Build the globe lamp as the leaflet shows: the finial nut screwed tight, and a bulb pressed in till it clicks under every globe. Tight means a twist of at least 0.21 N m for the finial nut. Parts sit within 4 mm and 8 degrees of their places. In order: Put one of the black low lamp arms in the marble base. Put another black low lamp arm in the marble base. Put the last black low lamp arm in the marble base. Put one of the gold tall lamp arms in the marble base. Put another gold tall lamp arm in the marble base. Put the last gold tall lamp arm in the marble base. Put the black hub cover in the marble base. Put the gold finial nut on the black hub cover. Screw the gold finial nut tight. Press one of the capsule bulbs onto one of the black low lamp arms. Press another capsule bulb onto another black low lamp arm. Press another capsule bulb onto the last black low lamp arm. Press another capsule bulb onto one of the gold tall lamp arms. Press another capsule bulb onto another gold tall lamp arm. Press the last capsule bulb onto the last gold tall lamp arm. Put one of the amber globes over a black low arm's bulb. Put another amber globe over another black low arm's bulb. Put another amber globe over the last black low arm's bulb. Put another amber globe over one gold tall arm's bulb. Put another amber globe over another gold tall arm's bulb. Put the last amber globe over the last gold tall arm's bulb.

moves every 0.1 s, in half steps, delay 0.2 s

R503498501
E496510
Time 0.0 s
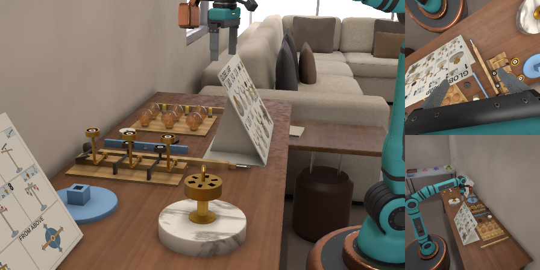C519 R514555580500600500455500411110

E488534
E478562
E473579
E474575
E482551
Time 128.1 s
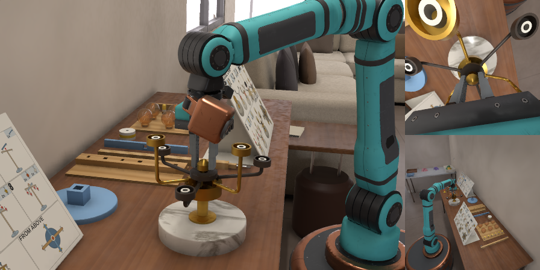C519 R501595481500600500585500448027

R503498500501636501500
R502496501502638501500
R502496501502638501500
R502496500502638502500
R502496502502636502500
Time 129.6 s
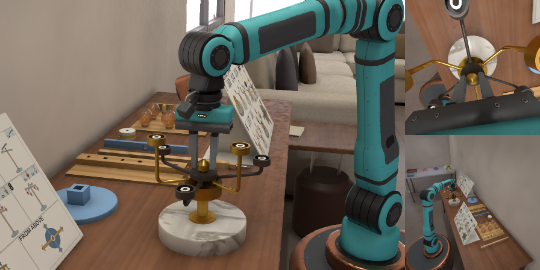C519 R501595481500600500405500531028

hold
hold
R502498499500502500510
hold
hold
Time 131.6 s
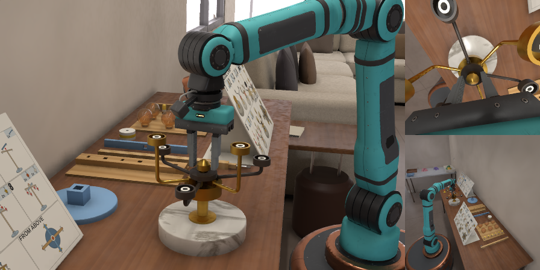C519 R501593481500600500407500536037

R503462501
R503478501
hold
hold
hold
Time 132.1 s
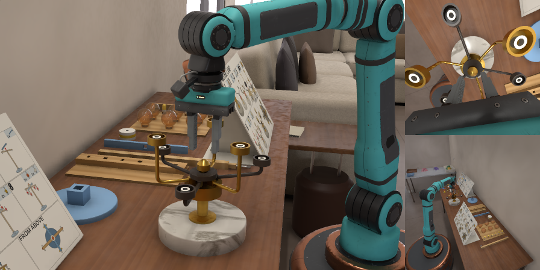C519 R501586481500600500407500536037

E498501
E484505
E458514
E425525
E393536
E369544
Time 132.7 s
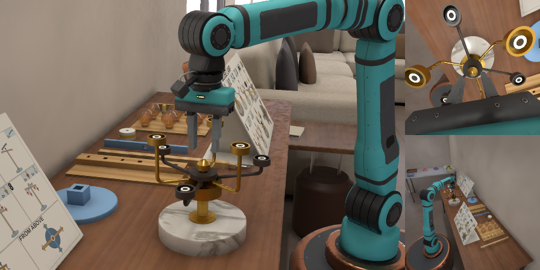C519 R501586481500600500407500536037

E355548
E352549
E361546
E381540
E411530
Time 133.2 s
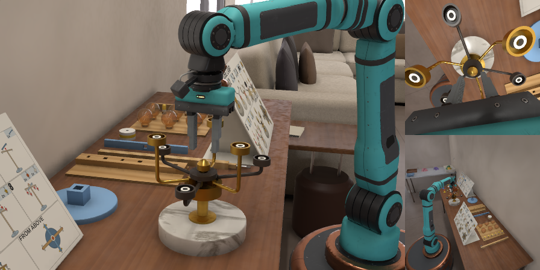C519 R501586481500600500407500536037

E447518
hold
hold
hold
hold
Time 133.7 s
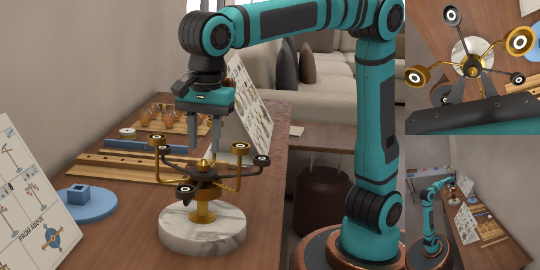C519 R501586481500600500407500536037

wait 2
R502472506
R499446515
R494422541
R488416569
R481428597
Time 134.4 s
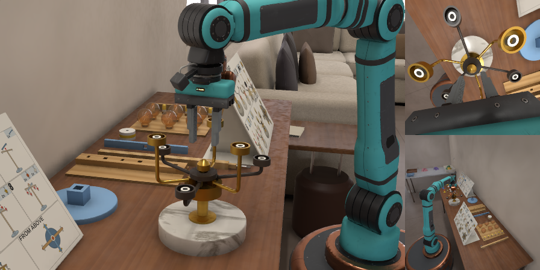C519 R500581483500600500407500536037

R478444616500500500497
R476466627
R473480632500502500500
R474492634
R474500634
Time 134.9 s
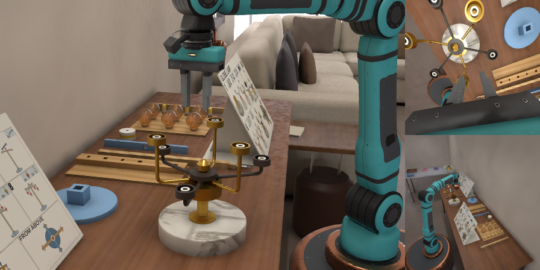C519 R495568507501600499407501536034

R475506634
R475510634
R473514635
R473518635503502501497
R473520635
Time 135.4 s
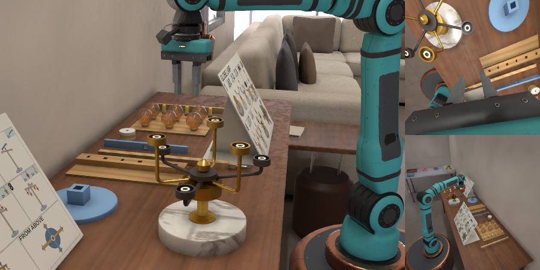C519 R489570536501600499407501536034

R475522634
R475522633
R475524633
R473526633
R473526633
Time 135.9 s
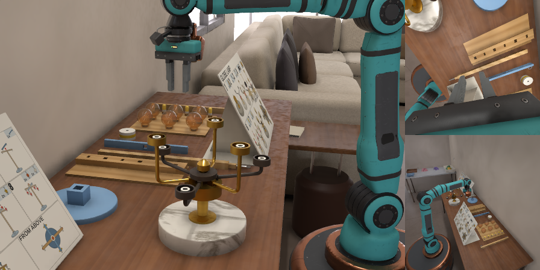C519 R483575564501600499407501537031

R473526633503502501500
R473524633
R474526633
R474526633
R474526633
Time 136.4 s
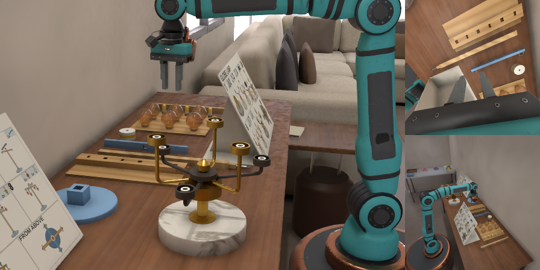C519 R477580592501600499407501538031

R474524633
R472526632501502502500
R472526632
R472526632
R473526634
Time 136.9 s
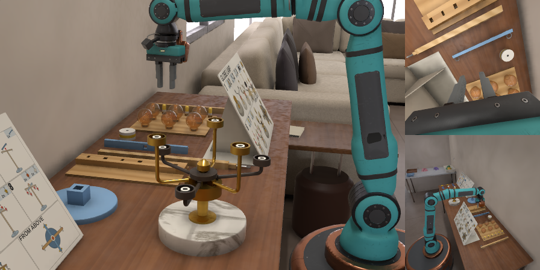C519 R471586620500600499408500538031

R474526634
R473526633502502499500
R473528633
R472528631
R475530630
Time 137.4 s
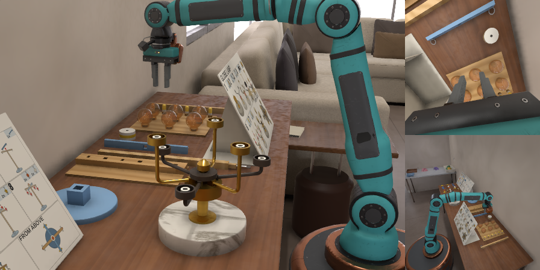C519 R464592649500600499408501539031

R475532630
R475534630
R474538628
R473540627
R474544624
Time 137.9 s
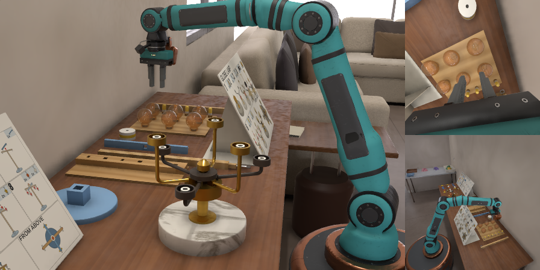C519 R459599677501600499408501539031

R475552621501502502500
R478558612
R483560583
R489554555
R494534527
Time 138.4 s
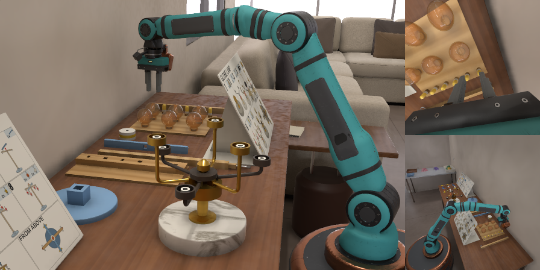C519 R453611701500600499408501540031

hold
R501502502502500499500
R502498499
hold
hold
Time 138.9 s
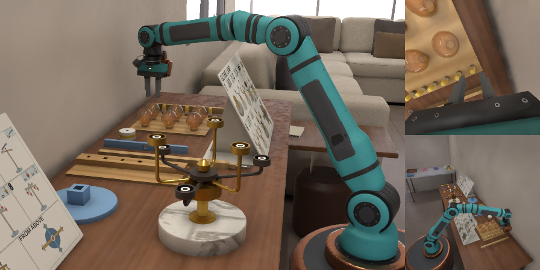C519 R452616705500600500408500540031

hold
R501496497
R500496496
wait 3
R501514497
R501532497
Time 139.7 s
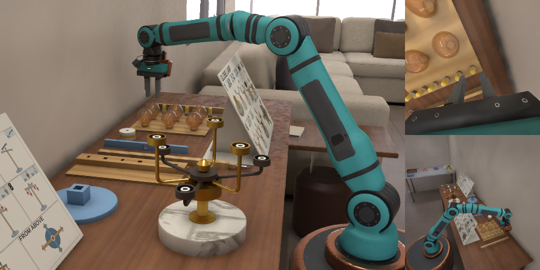C519 R452616705500600500408500540031

R502546499
R502546499
R502540499
R501530497501500502500
R501518497
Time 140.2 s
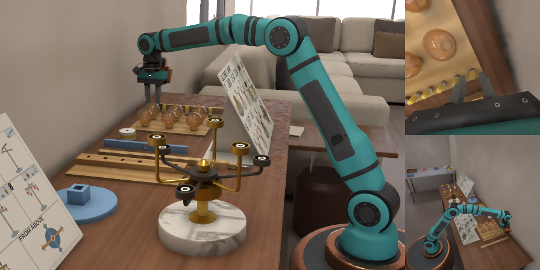C519 R452624705500600500408500540031

hold
hold
R502498499500500500469
hold
hold
